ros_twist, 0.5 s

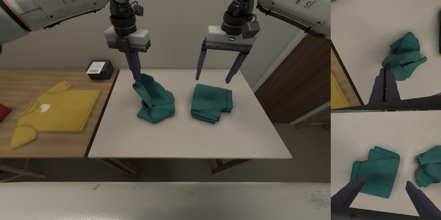R 513 -187 993, 0 0 -100, 17 99 0, 106. L 534 116 983, 0 -1 -100, -24 -97 1, 3. Base. Head 0 54. Camera 143 0 1290, 58 0 -81, 0 -100 0

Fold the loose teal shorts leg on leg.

right_twist: {linear: {x: 0.026, y: 0.050, z: -0.006}, angular: {x: 0.00, y: 0.00, z: 0.00}}
right_gripper: {position: 0.102}
left_twist: {linear: {x: -0.010, y: 0.132, z: -0.002}, angular: {x: 0.00, y: 0.01, z: -0.31}}
left_gripper: {position: 0.000}
cmd_vel: {linear: {x: 0.000, y: 0.000}, angular: {z: 0.000}}
head: {pan: 0.00, tilt: 0.00}
